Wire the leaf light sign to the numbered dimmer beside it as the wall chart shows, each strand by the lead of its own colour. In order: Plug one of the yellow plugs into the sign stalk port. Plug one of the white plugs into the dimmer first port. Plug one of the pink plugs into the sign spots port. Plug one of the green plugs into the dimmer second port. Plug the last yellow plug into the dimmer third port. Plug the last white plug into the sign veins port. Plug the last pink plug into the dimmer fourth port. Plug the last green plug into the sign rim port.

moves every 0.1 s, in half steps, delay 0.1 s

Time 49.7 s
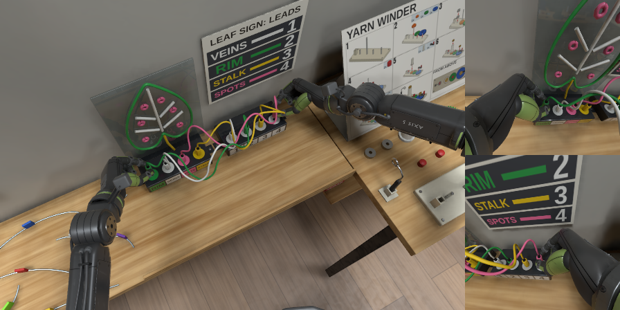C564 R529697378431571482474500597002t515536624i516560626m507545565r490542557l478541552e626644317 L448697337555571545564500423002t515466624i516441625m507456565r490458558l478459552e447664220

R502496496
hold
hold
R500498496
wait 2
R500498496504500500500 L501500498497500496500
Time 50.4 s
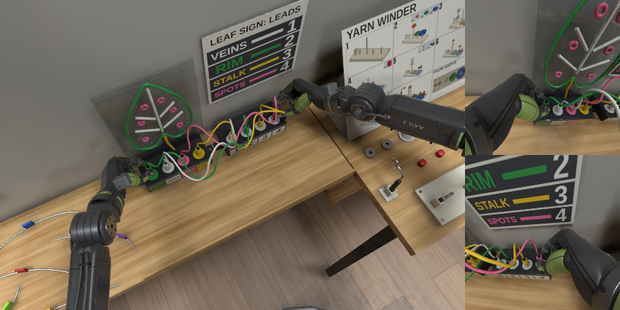C564 R529697378432571482474500597002t515536624i516560626m507545565r490542557l478541552e626643317 L448697337555571545564500423002t515466624i516441625m507456565r490458558l478459552e447664220

R501502494508500502500 L502504496497502494500
R501504494508500502500 L502508496
R501506494 L501510498499500497500
R500506496 L503508499
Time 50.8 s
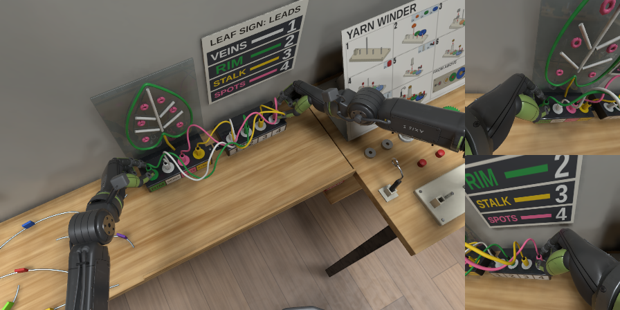C564 R530699378431571485474495597002t515536624i516560626m507545565r490542557l478541552e626644317 L449699337557570543563497422002t515466624i516441625m507456565r490458558l478459552e447664221

R500504496 L501506498
R500502496 L501504498
L501502498
Ri501492497
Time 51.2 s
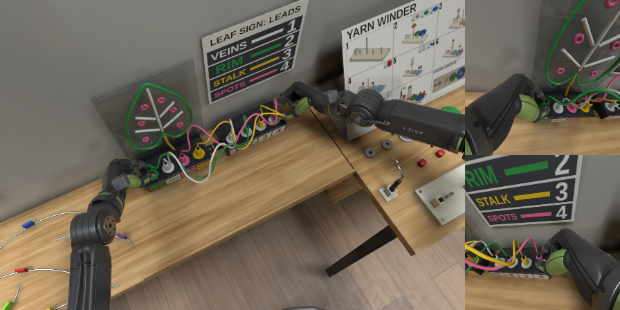C564 R530699378431571485474495597002t515536624i516560626m507545565r490542557l478541552e626644317 L449700337557569544563497422002t515466624i516441625m507456565r490458558l478459552e448665221

Rt500508498i501491497l501500500
Rt501510497i502490497m500500499r500500499
Rt501512496i502489496l501501499 Lt501491497i501507498
Rt501513496i502488496r500501499 Lt501490497i501508498m500499499r500499499l500499499
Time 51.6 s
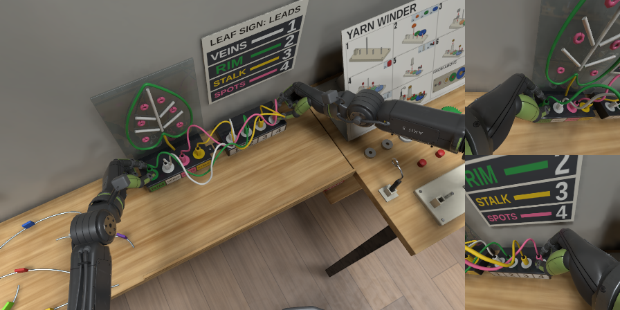C564 R530699378431571485474495597001t515536624i516559625m507545564r490542557l478541552e626644317 L449700337557569544563497422002t516466624i516441625m507456565r490458558l478459552e448665221

Rt501517494i502484494 L501500498t501487496i502512497
R499502497t502524490i504478490 L502502496t502480493i503519493
R500504496t502525490i504477490 L502504496t502476490i504525489
R502508496i504476490m500501499r500500499 L502508496m500500499r500500499
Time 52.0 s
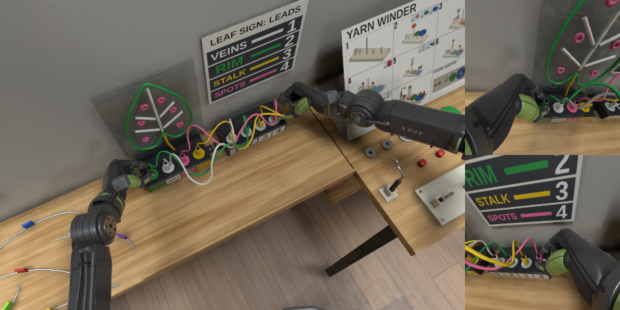C564 R529700378431571485474495597000t515536624i516559625m507545564r490543557l478542551e626644317 L449700337557569544563497422001t516464624i516441626m507455564r490457557l478458552e448665221

R502510496 L502512496t502476490i504525489
R501510498 L502512496
R501514498500500500500 L502516496
R501516498 L501518498
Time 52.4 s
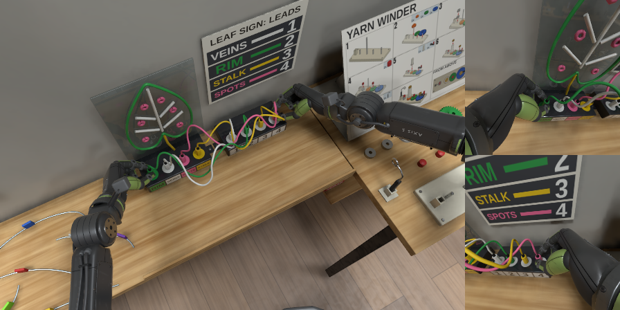C564 R530701377430570485474495597001t516536624i520558626m507545563r490543556l479542551e626646317 L449701336557569544563497423000t516463623i518441626m507455563r490457556l478458551e448666221

R501518498 L502520496497500501500
R501518498 L502520496
R502518496 L504518497
R502518496 L504518497
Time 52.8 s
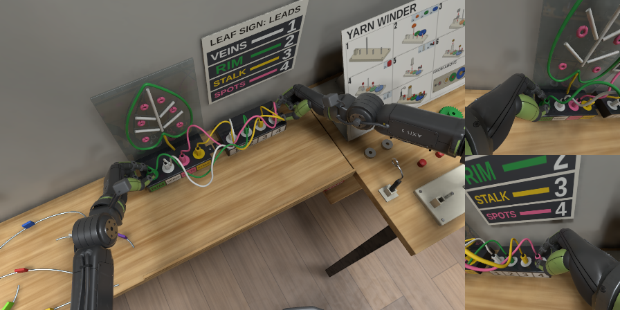C564 R530701377430570486474494597001t517536624i520558626m507545563r490543556l479542551e626646316 L448703336557569545563498423000t516463623i518441626m507455563r490457556l478458551e449666221

Rt502525489i500477489
R501518498
hold
hold
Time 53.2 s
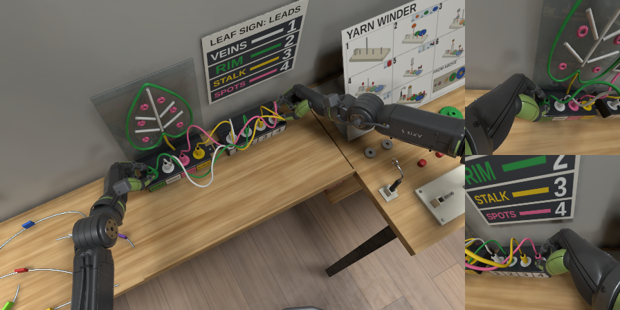C564 R530702378430570486475494597000t517537624i518559625m507545563r490543556l478542551e626647316 L449703336557569545563498423000t516463623i518441626m507455563r490457556l478458551e449666221

hold
hold
R503516495503500499500 L502504496
R503520495 L502494496500500500500t502482493i502520492
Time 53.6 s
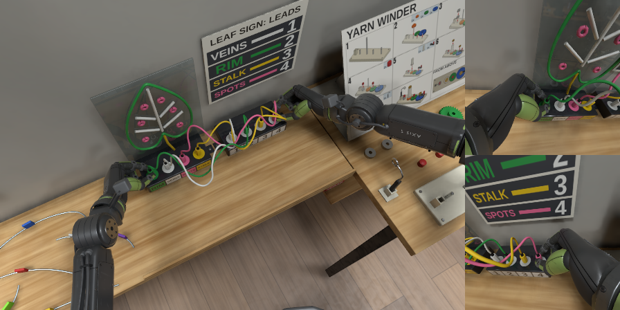C564 R530702378429570487475493597000t517537624i518559626m507545563r490543556l478542551e626647316 L449702336557569544563497423000t516463623i518441626m507455563r490457556l478458551e449666221

R503522499497500496500t501523490 L502492496t501494498i500507498
R501520498489498494500e485500503 L501492498t500501500i499499500
R499518497494498494500e486496504 L500490500t500504500i498497500
R498518495502500496500 Lt501505500i500497499
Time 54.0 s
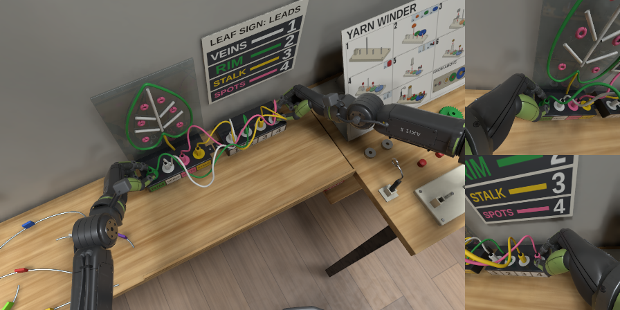C564 R530703378430570484474496597000t520537624i518558625m507545563r490543556l478542551e625646317 L449702336557569545563497423003t515465624i518438627m507455563r490457556l478458551e448666220

R499518493 L500494500
Lt501501500
Lt499501500i498498500m500501504r500501504l500500502
Lt499501501i498499500m500500506l501502505
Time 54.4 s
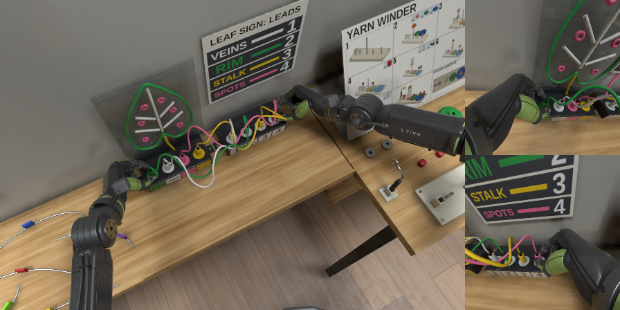C564 R530703378430570486475494597000t520537624i518559625m507545563r490543556l478542551e625645317 L449701336557569545563497423007t517468623i518436626m507455564r490458557l478458552e448666220

Rt497523490 Lt499502501i498500500m500500506r500503504l500501503
Lm500500506r500501505l501502505
L500500500m500501505r500501505l501501504
Li499500500l501501503
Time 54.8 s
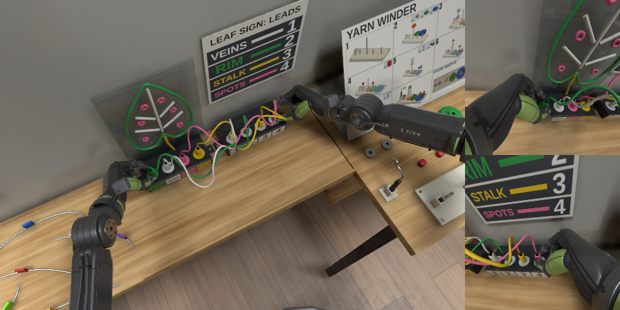C564 R530703378430570486475494597000t520537624i518559625m507545563r490543556l478542551e625645317 L449701336557569545563498423009t516470624i516436626m507456572r490460563l479461558e448666220

L500500500l500500502
Lm499500501r500500501l500500501
Lr500500501
Rt496523490
R498510495 L500498500m500500501
R500498496500500500500 L500494500
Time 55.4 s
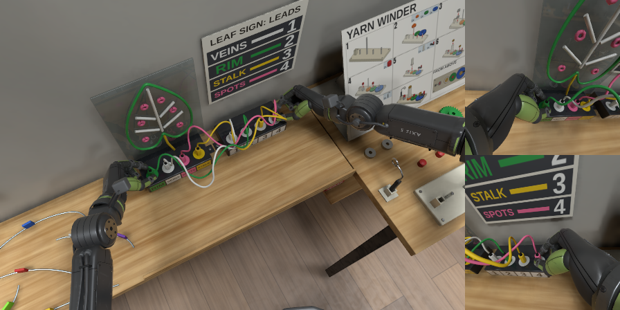C564 R530703378430570486475494597000t519537624i518559625m507545563r490543556l478542551e625645317 L449701336557569545563497423009t516470624i515436626m506457574r490460566l478461559e448666220

R502494496t498512496i501487495 L500492500
R502492496t501500500i500499500
Rt501498500i500502500 L500494496
R500492496t501496500i500503500 L502494496
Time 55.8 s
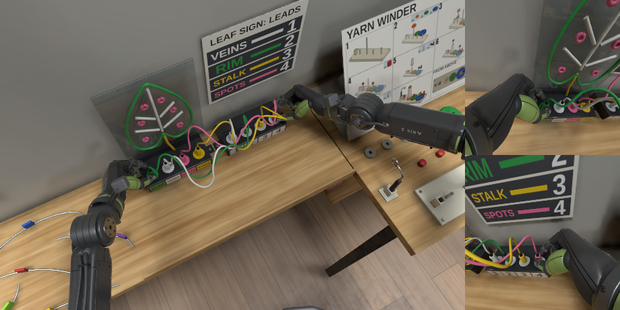C564 R530702378430570486475495597003t519535624i517561626m507545563r490543556l478542551e626644317 L448700336557569545563497423009t516470624i515436626m506457574r490460566l478461559e448665220

R504486497 L498490495
R510480498 L496484491
R522470498t499488500i500511500m500499504r500499502l500499501 L487470482t500511500i500490500
R535454494t497487500i499511500m500499506r500500504l501498505 L481454472
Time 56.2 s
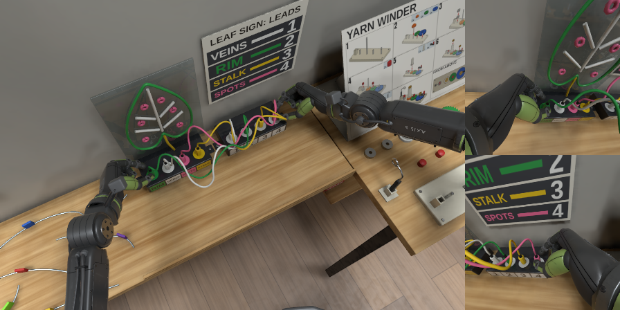C564 R532699378430570486475494597009t519531624i517564625m507545563r490543556l478542551e629642317 L447697335557569545563497423011t515472625i515434626m506457574r490460566l478461559e446664218

R548440487r500499504l500499503 L478440456
R555432473t497494500i498504500m499500506r500498506l500498506 L484432441
R555436461m499499505r500498505l500499504 L495438434e469468440
R548448453500498500500m500499505r500500503 L505448435
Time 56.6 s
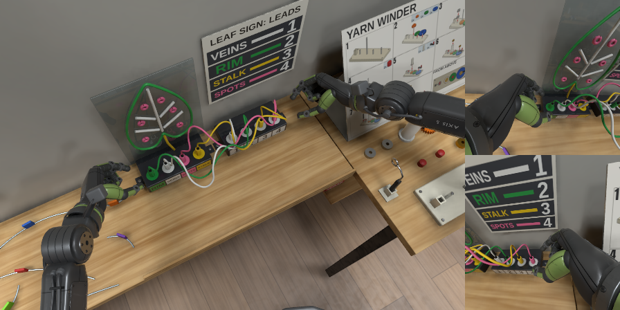C564 R544685374430570486475494597024t516520624i515574625m506544571r490541563l478539557e642634313 L443684323557569545564498423025t515481624i515426626m506456574r490460566l478461559e440659207

R535464455m500500502r500500502l501500502 L510464447500502500500
R521478468m500500502r500500502 L512478465
R509488482 L508488481
hold
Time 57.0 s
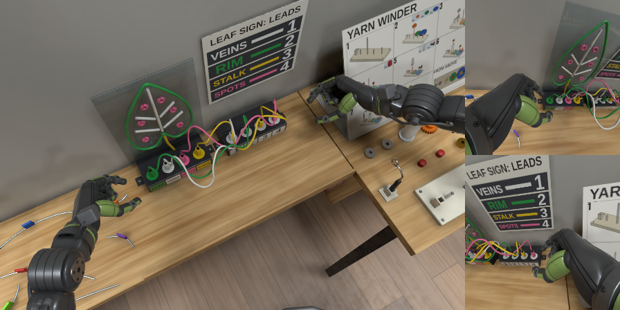C564 R549680367430570486475494597025t515519624i515574625m506543574r490541566l479539559e650631309 L445679315557569545563498423025t515481624i515426626m506456574r490460566l478461559e437655199

R500498496
hold
hold
hold
R501498498
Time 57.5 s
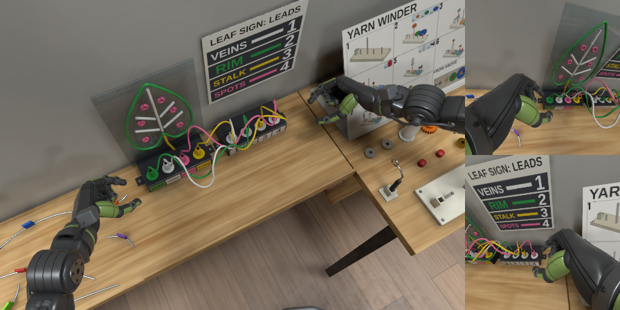C564 R549680367430570485474494596025t515519624i515574625m506543574r490541566l479539559e651631309 L445679315557569544563498422025t515481624i515426626m506456574r490460566l478461559e437655199

L502498496
L502496496
hold
hold
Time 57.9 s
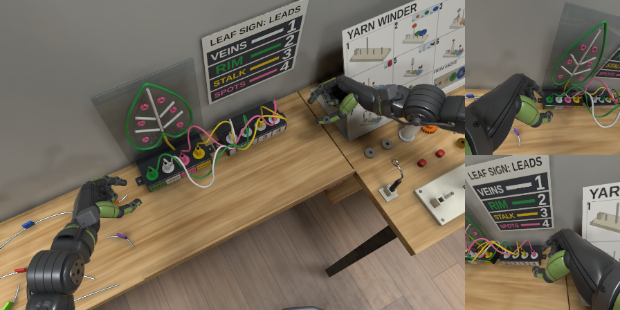C564 R549680367430570485474494596025t515519624i515574625m506543574r490541566l479539559e651631309 L445678315557569544563498422025t515481624i515426626m506456574r490460566l478461559e437655198

L501498498
hold
hold
hold
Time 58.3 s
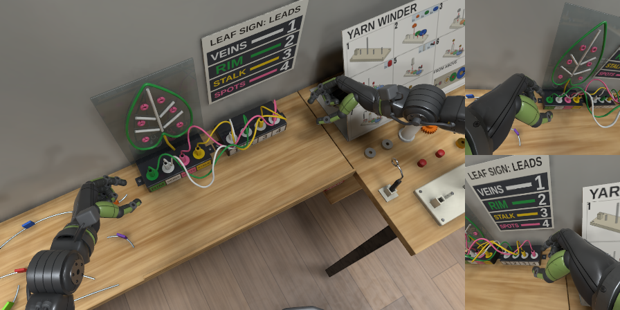C564 R549680367430570485474494596025t515519624i515574625m506543574r490541566l479539559e651631309 L445678315557569544563498422025t515481624i515426626m506456574r490460566l478461559e437655198

hold
hold
hold
hold
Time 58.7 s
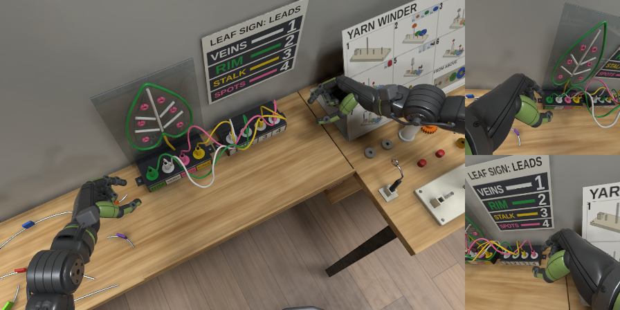C564 R549680367430570485474494596025t515519624i515574625m506543574r490541566l479539559e651631309 L445678315557569544563498422025t515481624i515426626m506456574r490460566l478461559e437655198

done
